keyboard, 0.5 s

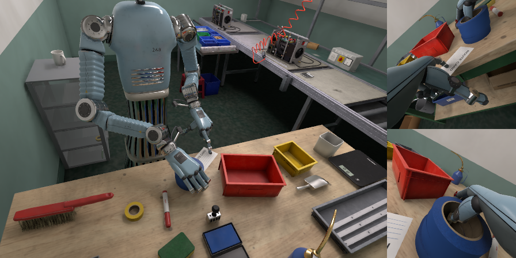R 72 669 503, 24 97 5, 68 -13 -72, 11, tips 16 77 126, 25 104 127, 6 104 127, -11 98 122, -27 102 106. L 85 691 767, -10 99 2, -57 -7 82, 84, tips 68 -22 116, 21 -182 113, 6 -63 69, -9 -58 64, -21 -58 56. Camera 1596, 5 63 78, 100 -8 0

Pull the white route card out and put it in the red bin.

R> x11 L> a2 w6 x2 index 11 -3 -3
